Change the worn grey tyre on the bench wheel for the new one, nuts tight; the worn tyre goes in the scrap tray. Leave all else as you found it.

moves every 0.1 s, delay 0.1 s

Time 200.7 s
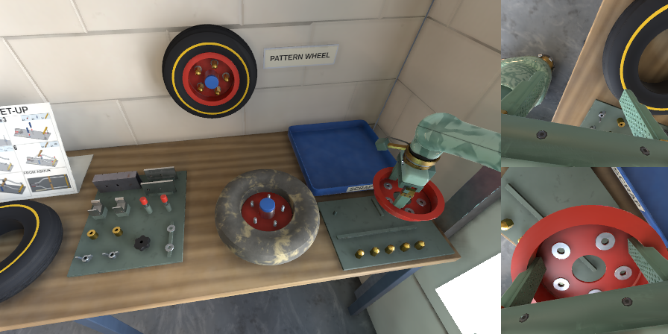C547 R603638348499600500535500594105e624559282 L357620279500600500469500595096e366540211 E491547

R500514500
R500513500e496503504
R500513499
R500513499
R500514499
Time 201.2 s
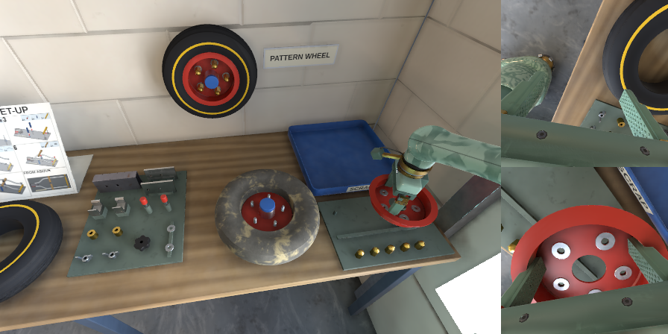C547 R603646348499600500535500594105e622562284 L357620279500600500469500595096e366540211 E491547

R500513499
R500513500
R500513500
R500514499
R500513499
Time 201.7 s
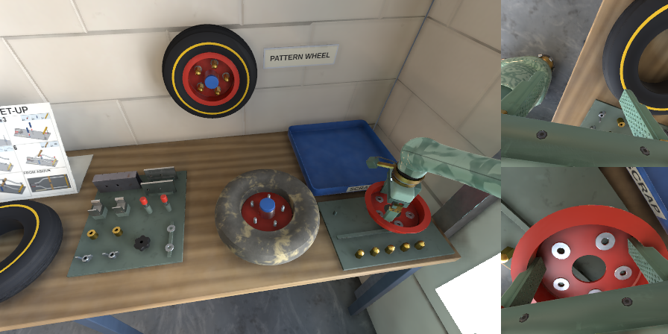C547 R603655348500600500535500594105e619566285 L357620279500600500469500595096e366540211 E491547

R500513500
R500512500
R500511500
R501509499
R500506499
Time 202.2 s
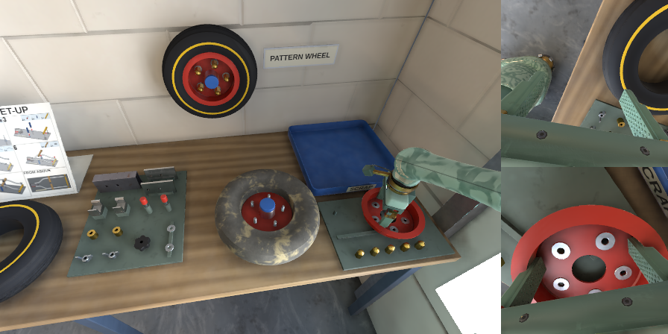C547 R603662348499600500535500594105e616570286 L357620279500600500469500595096e366540211 E491547

R500503500
hold
R500500500
hold
R500500500500500500490
hold
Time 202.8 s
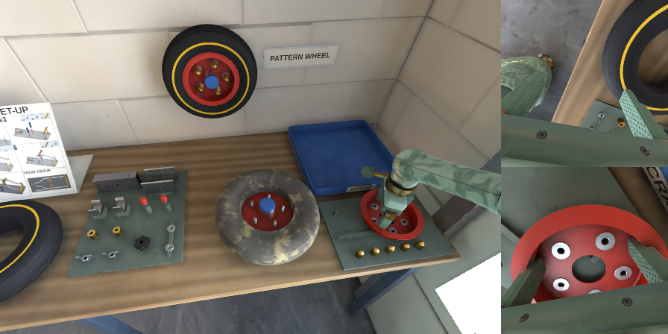C547 R603663348500600500535500594103e615571287 L357620279500600500469500595096e366540211 E491547

hold
hold
R500498499
R500490499
R500479500
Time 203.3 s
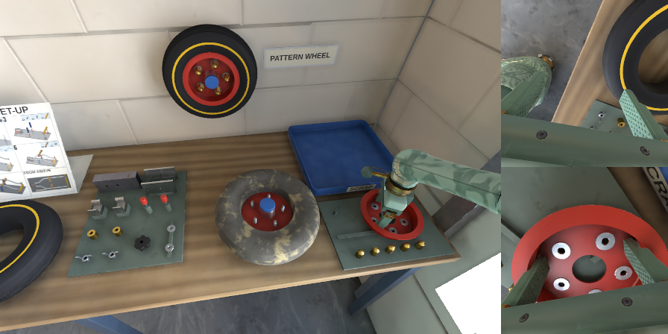C547 R603661348500600500535500594095e616570286 L357620279500600500469500595096e366540211 E491547

R500465500500502500500
R499454500500504500500
R492447498500507500500
R480446497500510500500
R458464494500512501500e501486506
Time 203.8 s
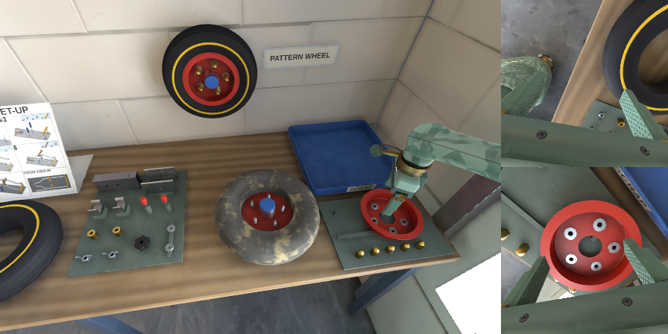C547 R599636347500600500545499589095e624559283 L357620279500600500469500595096e366540211 E491547

R438485492499514501500e489496515
R428496491499515500500
R426499490500515500500
R426499490500515501500
R427499490500515501500
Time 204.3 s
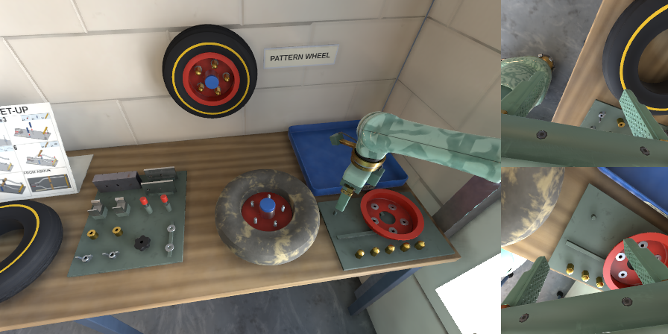C547 R562632342500600500568500574095e613560294 L357620279500600500469500595096e366540211 E491547

R427500490500515500500
R427500490500515500500
R427500490500515501500
R428499490500515501500
R428499489500514501500
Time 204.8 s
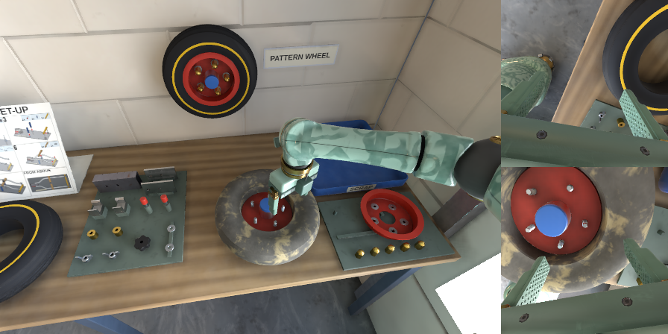C547 R517633337500600500587500549095e586564308 L357620279500600500469500595096e366540211 E491547

R429500490500514501500
R434502491500514501500
R443506492500512501500
R466518495500507501500
R488529498
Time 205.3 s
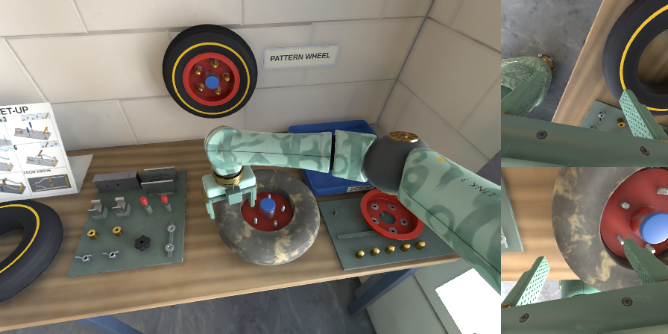C547 R490636333500600499595500532095e557567310 L357620279500600500469500595096e367540211 E491547

R499529500
R502524500
R502520500
R501516500
R501509500
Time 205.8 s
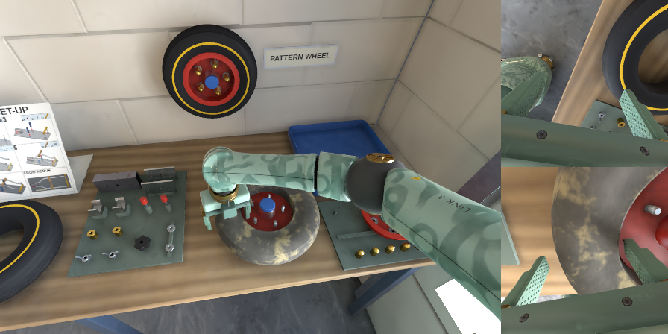C547 R489649333500600500595501532095e554574306 L357620279500600500469500595096e366540211 E491547

R501503500501500500460
R501500500500500500460
R500499500500500500460
R499499499500500500490
R499499499500500500490
R500499499500500500490
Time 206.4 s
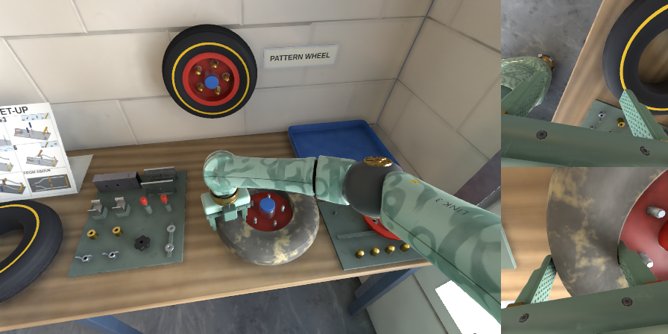C547 R489650333500600500595500532073e554574306 L357620279500600500469500595096e366540211 E491547

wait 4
R499492500
R499485500
R500479500
R501475500
R500471500
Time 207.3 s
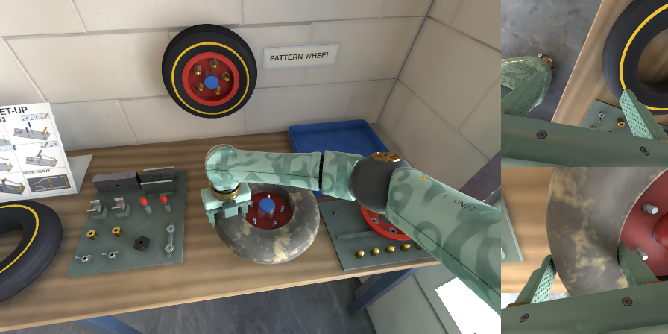C547 R489643332497600499595503531073e556571307 L357620279500600500469500595096e366540211 E491547

R500464500
R501460501
R502462501
R501470500
R501478501
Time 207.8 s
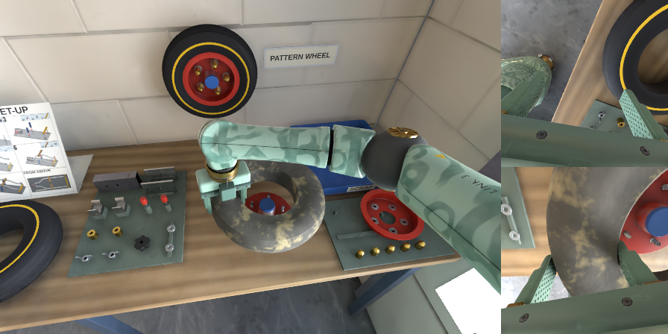C547 R489627332497600499595503531073e559562311 L357620279500600500469500595096e366540211 E491547

R501487501
R501493500
hold
R502496500502500496500
R503496500502500495500
R510496503502497494500
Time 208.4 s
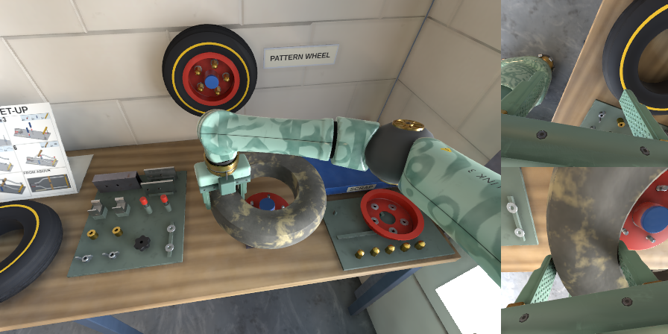C547 R489624333498600499595502531073e559561312 L357620279500600500469500595096e366540211 E491547

R520497507502493495500
R532497511502489495500
R541497514501487495500
R545496516501486495500
R547496516501485495500
